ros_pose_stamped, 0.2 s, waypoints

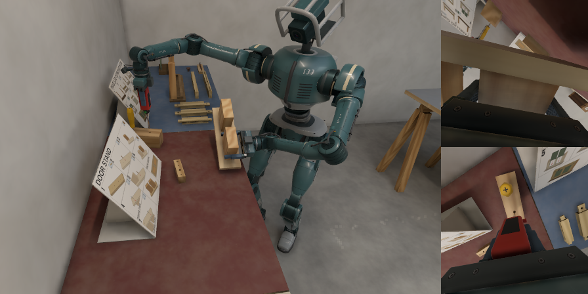R 479 -544 242, -1 0 -100, -86 -51 1, 42. L 401 -145 122, 70 -71 0, 63 62 -47, 100. Base. Camera 1243 400 822, -68 -46 -58, -58 81 3
right_pose: {position: {x: 0.4786, y: -0.5435, z: 0.2418}, orientation: {x: 0.868, y: -0.497, z: -0.003, w: 0.004}}
right_gripper: {position: 0.0418}
left_pose: {position: {x: 0.4008, y: -0.1448, z: 0.1221}, orientation: {x: 0.106, y: 0.698, z: -0.423, w: 0.569}}
left_gripper: {position: 0.0998}
base: {forward: 0.0000, left: 0.0000, turn_left: 0.000}

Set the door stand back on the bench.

right_pose: {position: {x: 0.4781, y: -0.5430, z: 0.2434}, orientation: {x: 0.868, y: -0.497, z: -0.002, w: 0.004}}
right_gripper: {position: 0.0320}
left_pose: {position: {x: 0.4020, y: -0.1457, z: 0.1130}, orientation: {x: 0.173, y: 0.682, z: -0.367, w: 0.608}}
left_gripper: {position: 0.0899}
base: {forward: 0.0001, left: 0.0000, turn_left: 0.000}
